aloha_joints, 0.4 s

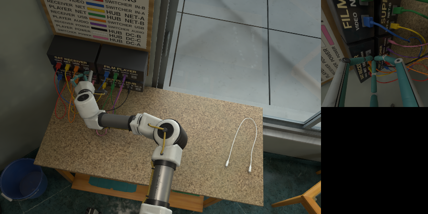R joints 96 10 -117 93 27 -50 -38, 748 185 295, 77 33 -55, -63 49 -60, 6, tips 0 -13 200, 8 2 199, -7 2 199. Torso joints 444. Base. Camera 83 -175 1419, 45 -2 -89, 12 -99 8
[1.668, 0.176, -2.038, 1.616, 0.473, -0.869, -0.663, 0.03, 0.000, -0.013, 0.200, 0.008, 0.002, 0.199, -0.007, 0.002, 0.199, 0.444, 0.000, 0.000, 0.000]

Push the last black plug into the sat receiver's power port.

[1.664, 0.172, -2.038, 1.600, 0.475, -0.859, -0.668, 0.01, 0.000, -0.013, 0.200, -0.005, 0.000, 0.195, 0.005, 0.000, 0.195, 0.444, 0.000, 0.000, 0.000]
